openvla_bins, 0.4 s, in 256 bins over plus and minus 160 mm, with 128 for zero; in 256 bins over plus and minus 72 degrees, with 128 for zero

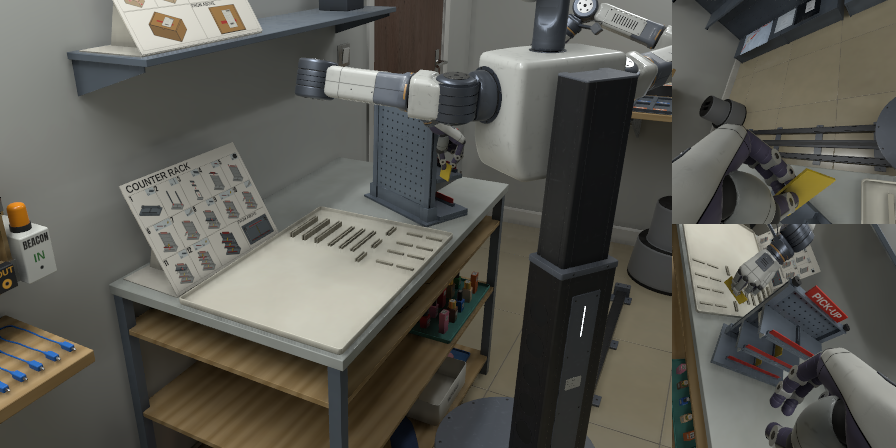R 610 -439 1924, -4 82 57, -97 10 -20, 13, tips 15 32 124, 23 61 125, 6 61 125, -10 40 66, -22 39 59. L 312 -164 1814, -9 88 47, -99 -1 -17, 0, tips 14 -40 124, 23 -52 126, 6 -54 125, -10 -43 56, -21 -39 53. Base. Camera 791, -2 -92 -40

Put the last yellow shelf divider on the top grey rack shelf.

128 128 128 128 128 128 35 128 128 128 128 128 128 128 128 128 128 128 128 128 128 128 155 77 130 128 99 123 0 128 128 128 128 128 128 128 128 128 128 128 128 128 128 128 128 128 128
